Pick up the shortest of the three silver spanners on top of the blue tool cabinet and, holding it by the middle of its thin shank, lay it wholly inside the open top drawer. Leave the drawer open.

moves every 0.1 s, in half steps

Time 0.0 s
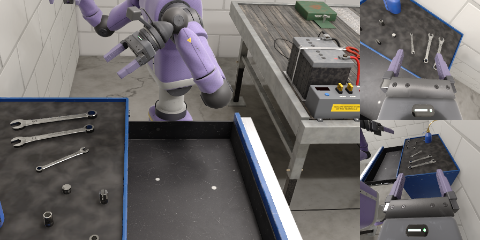C534 R418605561507516401400499493068e439646621 L467610465424550458448491585068e534632481

R502498502 L502498502500500500461
L492510497503500496500
L478528486506498489500
R501500504 L464548474511496480500
L453564466515494472500
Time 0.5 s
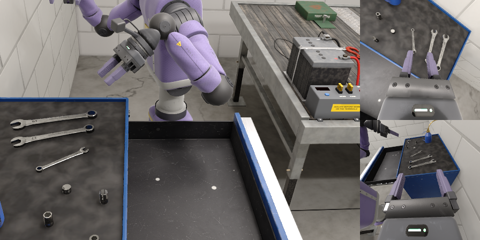C534 R418605561507516401400499493068e439646621 L461618460431561461445491583029e534629480

L447574463515494470500
L448578461517494468500
L451578464517494468500
L457580465517492468500
L461582463515492470500e414370492
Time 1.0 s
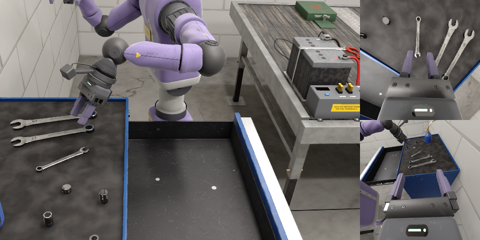C534 R418605561507516401400499493068e439646621 L446640449456584469438496579029e526603473

L461580465515492470500e384410502
L464570474514494474500
L470554483511496482500
L485532493506498489500
L496510501
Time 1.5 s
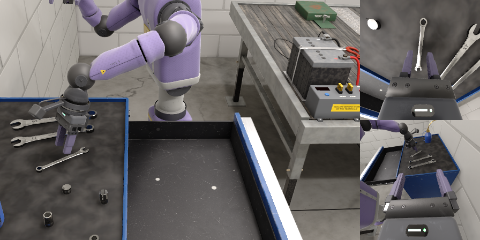C534 R417605561507516401400499493068e439646621 L439655443474594477435500576029e502592474

hold
hold
L501498504
hold
hold
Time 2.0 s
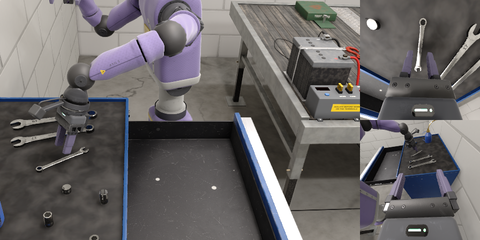C534 R417605561507516401400499493068e439646621 L438655443473594477435500576029e501592474

L503496507
hold
hold
L503498505
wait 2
L500506502
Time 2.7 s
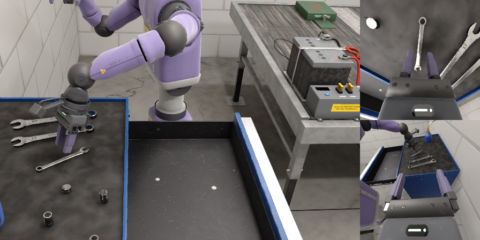C534 R418605561507516401400499493068e439646621 L439655444473594477435500576029e502592474

L496514499
L494522497
L494526497
L498524500500502500500
L502518502
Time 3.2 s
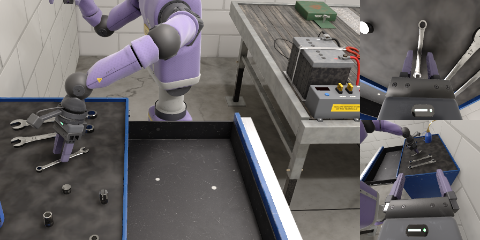C534 R417605561507516401400499493068e439646621 L437662442473594477435500576029e498595474

L502512502
L502506502
hold
hold
L503498505500500500471
hold
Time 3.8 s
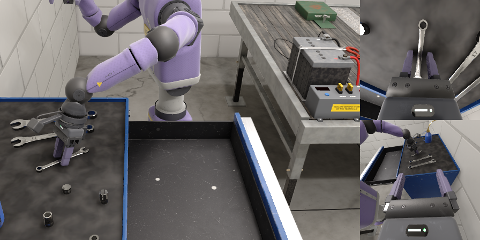C534 R417605561507516401400499493068e439646621 L437664442473594477435500576029e497596474

hold
hold
hold
hold
L502496502
L502484502
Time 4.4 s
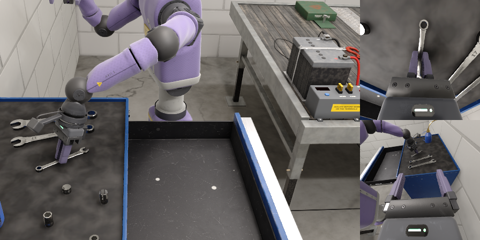C534 R417605561507516401400499493068e439646621 L437663442473594477435500576009e497596474

L503466505
L503444505
L503432505
L501454504
L501484504
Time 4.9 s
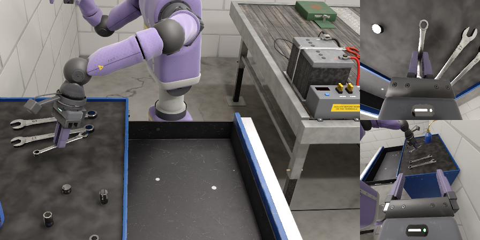C534 R418605562507516401400499493068e439646621 L437651442473594477435500576009e500592474

hold
hold
L528492502500494502500
L556486503500488500500
L583484501500480500500
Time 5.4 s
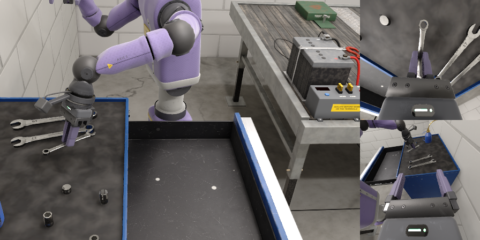C534 R418605561507516401400499493068e439646621 L445650442474593476431500572009e506591474

L599486500500474500500
L605492503500472498500
L601500504500474498500
L598506506500474498500e560642518
L601514504500472498500
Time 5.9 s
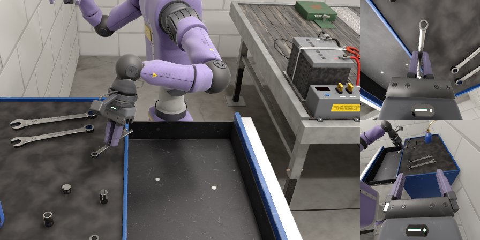C534 R418605561507516401400499493068e439646621 L471649442480593470415498553009e530617475

L607522501499470496500
L605530503499470496500
L599544502500472498500
L591556503500472498500
L577568502500472498500
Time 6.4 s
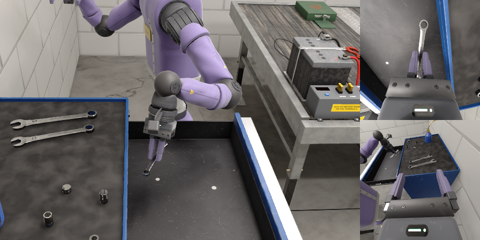C534 R418605561507516401400499493068e439646621 L497661442489593466404499529009e542637489

L566578503500470498500
L552586502498470498500
L540590502498474498500
L526584502500480500500
L516574503500486500500
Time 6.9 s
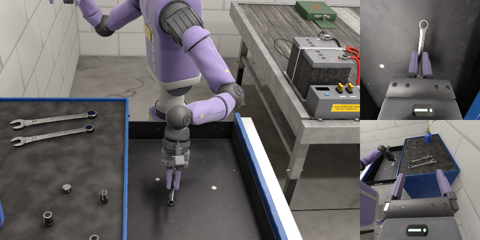C534 R418605561507516401400499493068e439646621 L507685441498594465400500506009e546645500

L510558504
L506544503500498500500
L504528503
L501516504
hold
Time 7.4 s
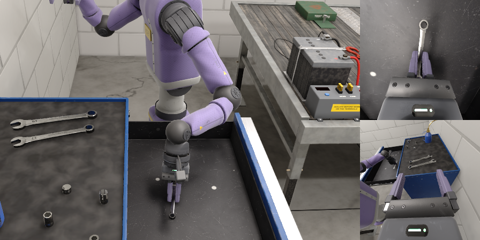C534 R418605561507516401400499493068e439646621 L508694442499594465400500504009e545648502

L502500502
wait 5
L502496500
hold
hold
L500498502
hold
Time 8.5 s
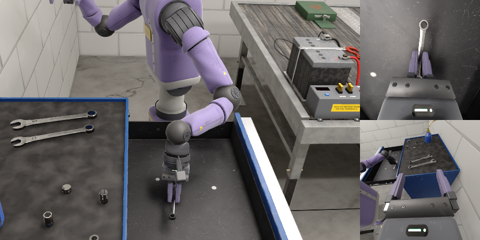C534 R418605561507516401400499493068e439646621 L508694441499594465400500504009e545648502

L502498502500500500540
L502498502500500500540e494506501
L502498502500500500540
L502498502500500500530
hold
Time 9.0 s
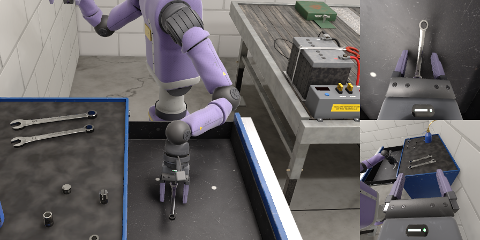C534 R418605561507516401400499493068e439646621 L508694441499594465400500504056e544649502

hold
L501488504
L501464504
L501436504
L501410506
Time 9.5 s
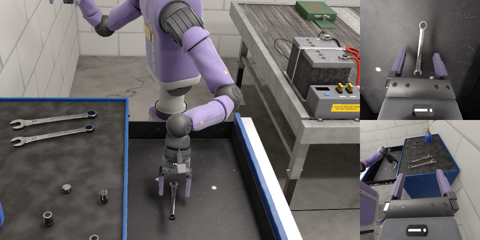C534 R418605561507516401400499493068e439646621 L508687442499594465400500504058e546647501

L501396508
L500392512
L502400514e506466473
L502416514e512456474
L502440512e511460480
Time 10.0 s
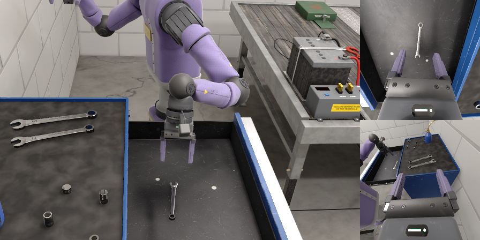C534 R418605561507516401400499493068e439646621 L508660444499593465400500504058e549638495

L501472508e502478486
hold
hold
L502498502
hold
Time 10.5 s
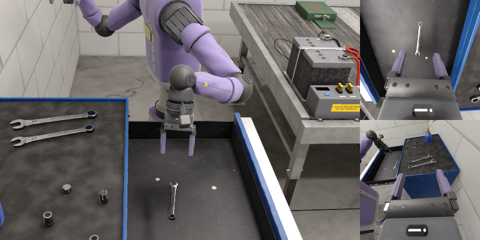C534 R418605561507516401400499493068e439646621 L508657445499594465400500504058e550635493

hold
hold
hold
hold
hold
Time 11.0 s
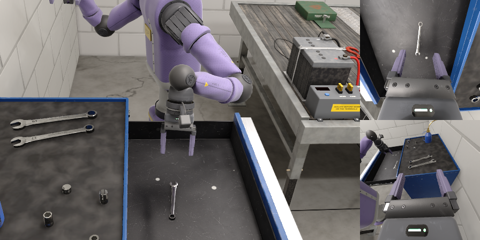C534 R418605561507516401400499493068e439646621 L508657445499594465400500504058e550635494

done
